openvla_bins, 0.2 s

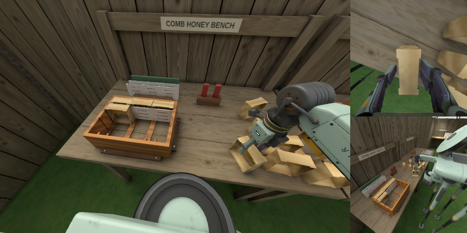R 287 122 448, 0 66 75, 96 -20 18, 58. Base. Head 8 49. Camera 519, 0 -66 -75

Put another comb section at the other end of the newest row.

128 130 130 128 128 128 77 128 128 128 128 128
